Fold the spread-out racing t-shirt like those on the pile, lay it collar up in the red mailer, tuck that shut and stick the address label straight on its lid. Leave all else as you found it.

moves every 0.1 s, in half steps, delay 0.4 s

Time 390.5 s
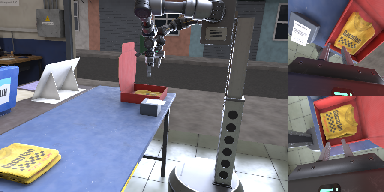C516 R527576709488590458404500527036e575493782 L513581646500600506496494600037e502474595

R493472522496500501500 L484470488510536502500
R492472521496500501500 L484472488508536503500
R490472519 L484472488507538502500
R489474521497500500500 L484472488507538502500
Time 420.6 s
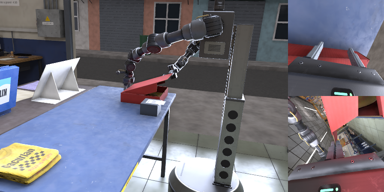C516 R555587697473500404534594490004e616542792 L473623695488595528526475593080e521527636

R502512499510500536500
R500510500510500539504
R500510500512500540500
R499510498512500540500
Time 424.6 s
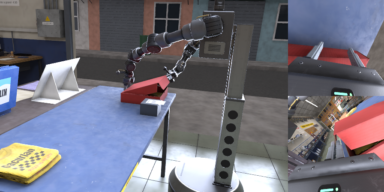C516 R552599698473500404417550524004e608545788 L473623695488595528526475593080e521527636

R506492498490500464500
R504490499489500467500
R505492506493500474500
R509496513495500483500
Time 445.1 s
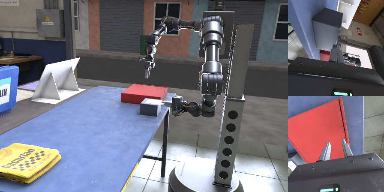C516 R511599706492599491527511596035e549494751 L536614598421505561495400501000e585563518

hold
L500504500
L500502500498500494500
L500498500496500493500
L500496500496500493500
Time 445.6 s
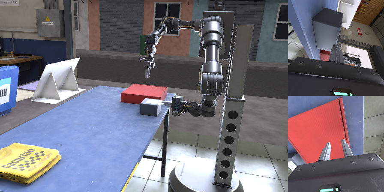C516 R511599706492599491527511596035e549494751 L536614598421506561494400502000e585563517

L501494502498500494500
L501494502498500494500
L501492502498500494500
hold
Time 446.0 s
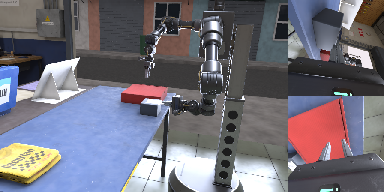C516 R511599706492599491527511596035e549494751 L536613598421508561492400503000e584561516

hold
hold
L503498500
L501494502500500497500
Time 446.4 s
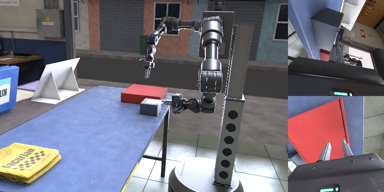C516 R511599706492599491527511596035e549494751 L536612599422513561487401504000e583559515

L500492500499500496500
L497490500498500494500
L497490500498500491500
L498490501498500491500
L498490501498500491500
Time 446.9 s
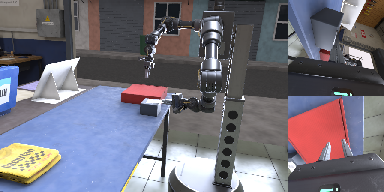C516 R511599706492599491527511596035e549494751 L536611599422513561486401504000e583558514

L498490501498500491500
L497490500496500490500
L497490500496500490500
L497490500498500491500
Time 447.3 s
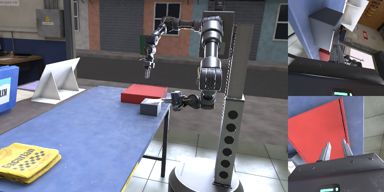C516 R511599706492599491527511596035e549494751 L535609599423518561481402505000e581556512

L498490501498500491500
L497490503498500491500
L496490501498500491500
L497490500498500491500
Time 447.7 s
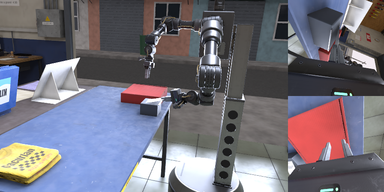C516 R511599706492599491527511596035e549494751 L535607599424525560474404507000e580552510

L498490501498500491500
L498490501496500493500
L498490501498500494500
L498494501499502496500
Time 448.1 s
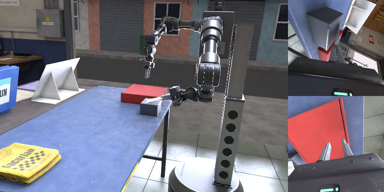C516 R511599706492599491527511596035e549494751 L534606599426531560468406509000e578549508

hold
hold
hold
L497486500503498503500
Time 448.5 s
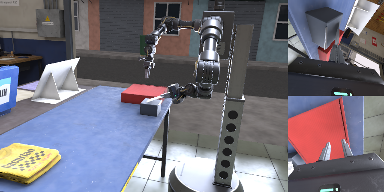C516 R511599706492599491527511596035e549494751 L534604599427536559463408511000e576547507

L494472502502498506500
L492468509504498510500
L490472519503500513500
L490480531503500513500
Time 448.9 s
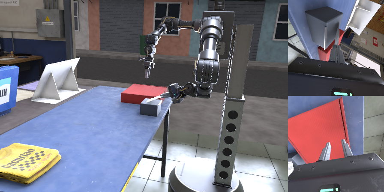C516 R511599706492599491527511596035e549494751 L534603599428536559462408511000e576546507

L492484542503498513500
L494488545505498512500
L497492542504500510500
L497496527
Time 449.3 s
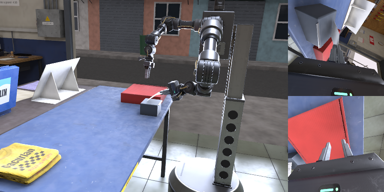C516 R511599706492599491527511596035e549494751 L532598601426531560468406509000e576547507

hold
R500500500501500502500 L500500500
hold
hold
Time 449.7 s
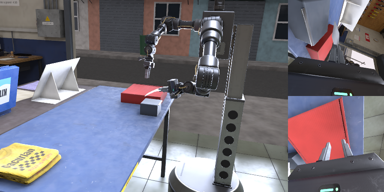C516 R511599706492599491527511596035e549494751 L531595609423523560476403506000e578555512

hold
R500498497 L501500507
R500496494 L500500516
R499494490502500499500 L500498527e496522520
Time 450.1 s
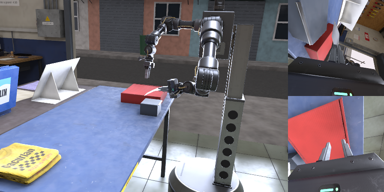C516 R511599706492599491527511596035e549494751 L530595611423522560477403506000e578556513

R499494490 L499498533e497528527
R498494489503498497500 L500500540e500532530
R498494486 L501500544e503536534
R497496481503498497500 L501498550e504540541
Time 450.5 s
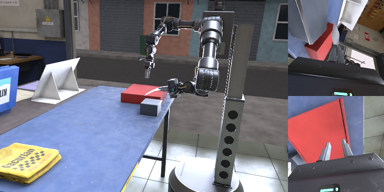C516 R511598706492599491527511596035e549494751 L531595611423522560477403506000e578557514

R498498480 L499498554500498500500e504542547
R499498477502500496500 L498498558
R497500476502500496500 L498500561
R496500474 L497500566500500503500
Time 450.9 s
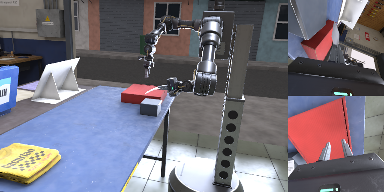C516 R511597703493599493526509596035e548493747 L530595620423522560477403506000e578563520

R496500474502498499500 L497500566
R497500473503498497500 L497500569
R496500471 L497502569
R496500471503500497500 L496504571
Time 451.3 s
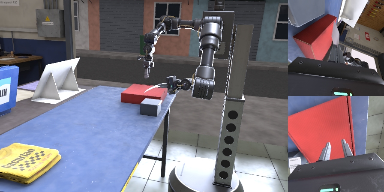C516 R510597698495600494526507596035e546493742 L530595631422522559477403506000e579572530

R496502471 L494504569e496532571
R496502471502498499500 L494506566e494528569
R497502473502498499500 L495506563500500500500e496524565
R497502473503498497500 L495508561e498518561
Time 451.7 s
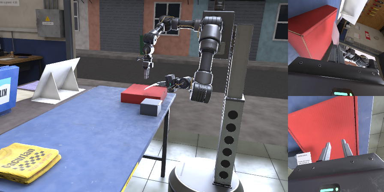C516 R510597693497600496526505597035e544494736 L529595645422521559478403506000e580581543

R499502474 L495508555e498514555
R497502476 L494510548500500500500e498510549
R497502479502500499500 L494512542e497508542
R498502480 L495518537
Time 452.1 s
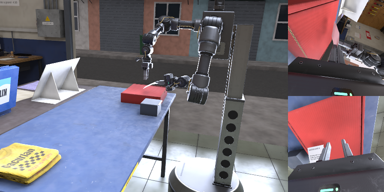C516 R509597687498600497525503597035e542494730 L528596659422521559478403506000e579587557

R498504483502500499500 L495520528
R498502486 L496518522
R499502490 L498514515
hold
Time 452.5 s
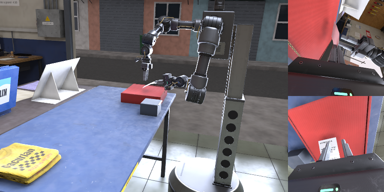C516 R508598682499600498524502597035e541495724 L526598669422521559478403506000e579589567

L500502503
hold
hold
hold
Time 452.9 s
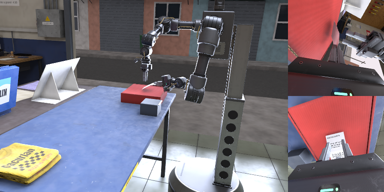C516 R508598679500600499524501597035e541496721 L526602674422521559478403506000e578590572

R500502500503498500500 L500504500
R502504499 L500508500
R502508499 L502512499
R502512499 L502514499
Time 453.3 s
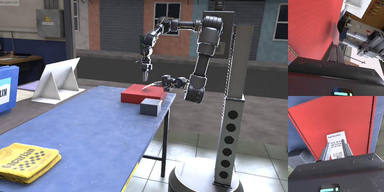C516 R508598679500600499524501597035e540496721 L525602674422521559478403506000e578590572

R500518500 L504516499
R500520500 L504516499
R500524500 L506516498
R500526500 L506516498500498497500
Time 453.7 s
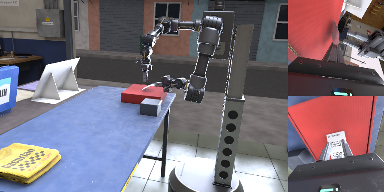C516 R508599679500600500524500597035e540497720 L525604674422521559478403506000e578590572

R500528500 L506516498
R500526500 L506516500
R501524502 L503514500499500498500
R500522500 L503512500
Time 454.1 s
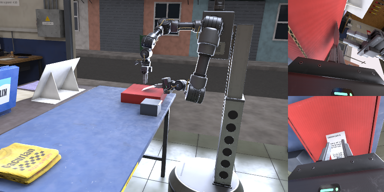C516 R508603679500600500524500597035e540500719 L526607674422521559478403506000e579590572

R500518500e498506489 L502510499
R500516500e498504489 L503508500
Re500502497
hold
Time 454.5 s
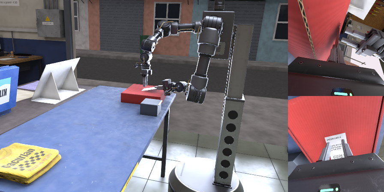C516 R508609679500600500524500597035e540504718 L527610674422522558477403506000e581590572

hold
hold
hold
R502504499
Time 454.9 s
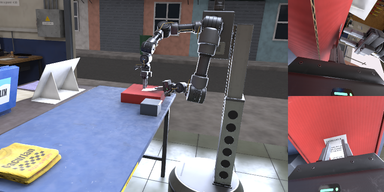C516 R508612679500600500524500597035e540505716 L528612674422523558476403506000e581590572

R503508500
R503510500
R500510500
R500512500e503520503
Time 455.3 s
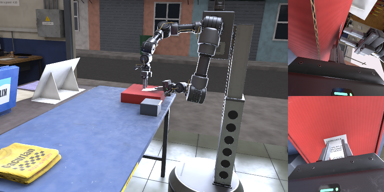C516 R508612679500600500524500597035e540505717 L528612674422523558476403506000e581590572

R500510500e502522506
R501508502500502500500e502518506
R500506500 L500500500
R500506500
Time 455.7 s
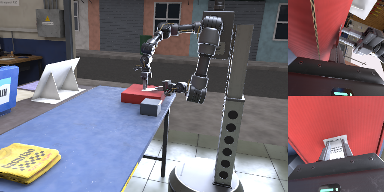C516 R508614679500600500523500597035e541507716 L528612674422523558476403506000e581590572

hold
R500504500
R500506500
R500508500
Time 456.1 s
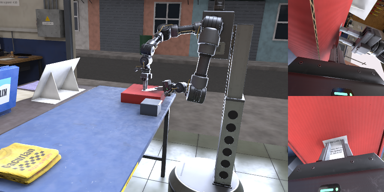C516 R508615679500600500524500597035e541510717 L528612674422523558476403506000e581590572

R500500500
hold
hold
hold
hold
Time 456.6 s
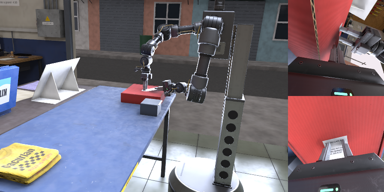C516 R508615679500600500524500597035e541511717 L528612674422523558476403506000e581590572

hold
R502502499
hold
R500504500
R500506500 L500500500500500500510
L500498500500500500509
hold
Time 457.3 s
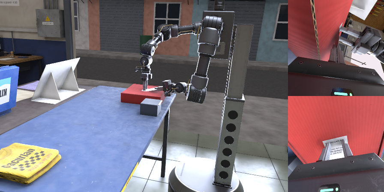C516 R508615679500600500524500597035e541510717 L528612674422523558476403506000e581590572

L500498500
L500498500
L505496496
L509496492
L514496488
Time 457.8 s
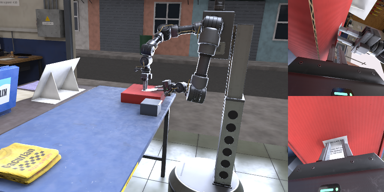C516 R508615679500600500524500597035e541511717 L527611674422522558476403506008e581590572

L515496487
L521496484
L525494480500500500508
L530490479
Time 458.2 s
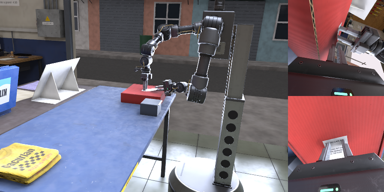C516 R508615679500600500524500597035e541511717 L529611673422523558476403506009e582590572

L533486477500500500520
L534482472
L534478472500500500512
L534476472
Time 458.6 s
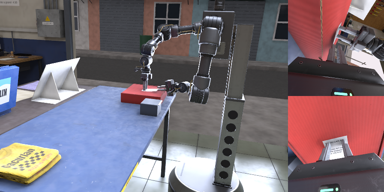C516 R508615679500600500524500597035e541511717 L532610670422523558476403506009e585590569

L533478474500500500510
L528482478e518496481
L524484482e512496487
L516486488
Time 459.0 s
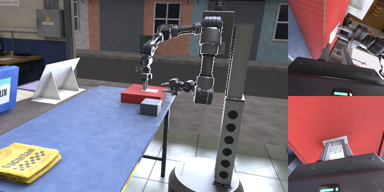C516 R508615679500600500524500597035e541511717 L540606665422523558476403506041e590590564

L511490491
L506496495
hold
hold
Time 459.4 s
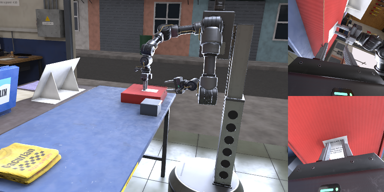C516 R508615679500600500524500597035e541511717 L546602660422523558476403506051e594589559

L498500501
hold
R500502500
R500498500
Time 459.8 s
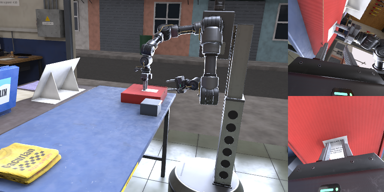C516 R508615679500600500524500597035e541511717 L548601659422523558476403506051e595588558

R504494499
R512488495
R523488493
R535492491499498498500
R539498493
R537504491
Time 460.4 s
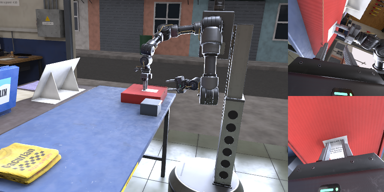C516 R508615679500600500524500597035e541510717 L548601659422523558476403506051e595588558

R526508493
R514510495
R504510499
R500510500
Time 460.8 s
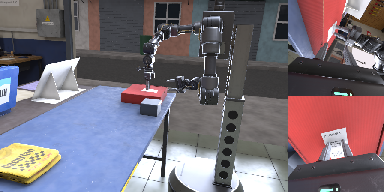C516 R515613677500600500523500597035e541509720 L548601659422523558476403506051e595588558

R500508500
hold
R500506500
hold
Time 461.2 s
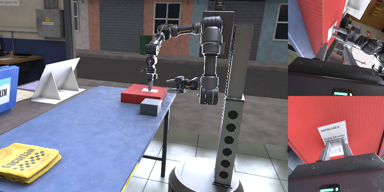C516 R518615676501600500524500597035e541510721 L548601659422523558476403506051e595588558

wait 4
R501500502500502500500
R501494502
R507490499
R516488497
R527490495
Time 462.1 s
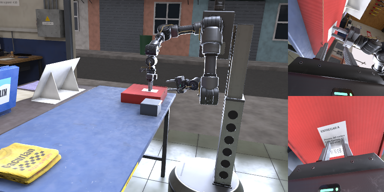C516 R518616676500600500524500597035e541511720 L548601659422523558476403506051e595588558

R535494491
R536502490
R532506491
R520508496
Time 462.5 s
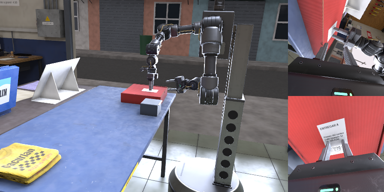C516 R520614676500600500524500597035e541510721 L548601659422523558476403506051e595588558

R509510498
R503512500
R500510500
R500506500
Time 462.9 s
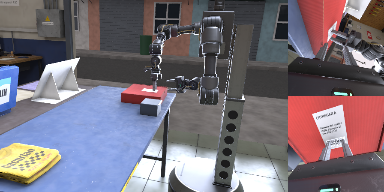C516 R526614674500600500524500597035e542510723 L548601659422523558476403506051e595588558

R500506500
hold
hold
hold
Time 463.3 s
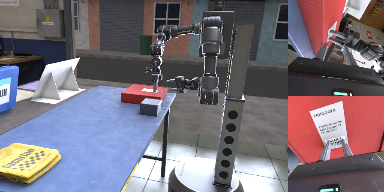C516 R528616674500600500524500597035e542512722 L548601659422523558476403506051e595588558

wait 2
R500494500 L500500497
R500482500 L502498493500500500509
R498466501 L505496490
R500458500 L505494488501500502519
R501456502498500501500e498462510 L507492486
R501458504497500503514 L507492483500500500513
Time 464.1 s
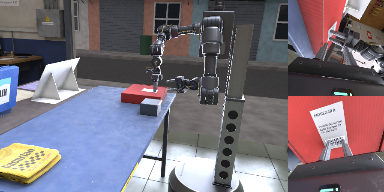C516 R528615674500600500524500597035e542512722 L548601658422523558476403506051e595588558

R503460516493500504500 L507492481
R507460526491500505528 L507494478500500500510
R511460543491500505500 L509492476
R516462555491500505524 L507492475500500500510
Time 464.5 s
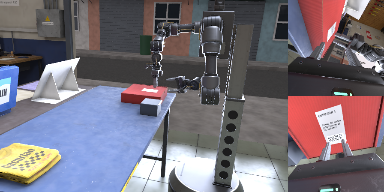C516 R528607674499600499524501597035e541506724 L549599656422522558476403506076e596587556

R523464565490500504500 L506492473
R524466572488500505514 L506492473500498500509
R529470576488500505500 L506492471
R533474577490500506514e559480603 L506492471500500500500
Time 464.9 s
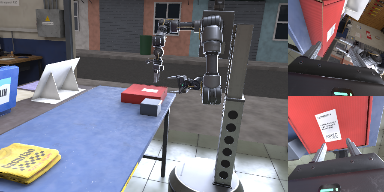C516 R529600679496600494524506597063e543499734 L550598652422523558476403506091e597585551

R535476570490500506500e562482595 L505492469
R536478565490502506506 L505492469
R536480559491502508500 L505492469
R537484558491502508500 L503494470
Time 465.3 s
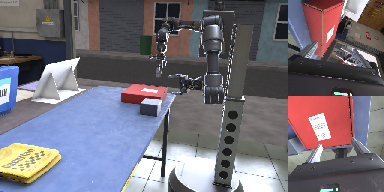C516 R533593693493599487524514596091e551495755 L552597646422523558476403506110e598583546

R536484556492502507500 L502494472
R535486555492502507500 L500494473
R535488552492500507500 L500494473
R535490549491500505500 L502496475e491486478
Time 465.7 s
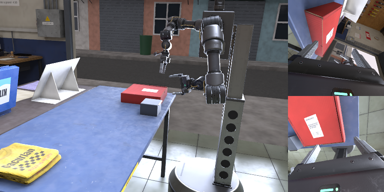C516 R541588708486597479524523594110e564493774 L553595639422523558476403506110e598581540

R534492545493500504500 L501496477
R532494539494502505500e575502540 L500496479
R528496534494502505500e569502533 L498498480
R524496530495502504500 L498498483
